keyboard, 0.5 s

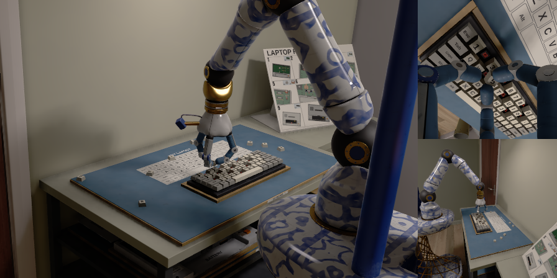R 41 571 1309, -1 100 -1, 30 1 95, 17, tips 0 -17 132, 15 8 132, -15 8 132. Base. Camera 635, 2 36 93, 100 -6 0

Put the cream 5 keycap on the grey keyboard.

> d14 f8 w26 e22 x2
